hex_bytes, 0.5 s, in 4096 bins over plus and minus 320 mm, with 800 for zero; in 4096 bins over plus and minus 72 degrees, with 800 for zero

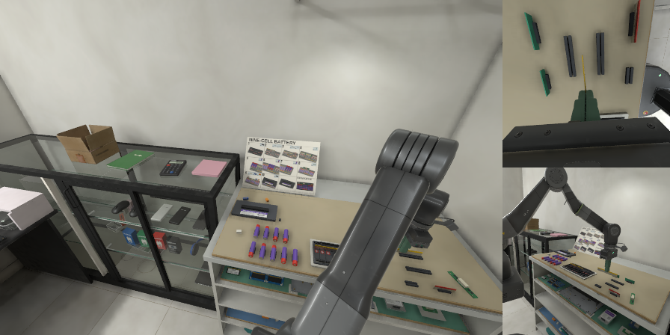R 556 622 484, 0 100 0, -21 0 -98, 0. Base. Camera 1552, 0 50 87, 100 0 0

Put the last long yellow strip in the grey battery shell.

51995F7FF800800800FF2800800800
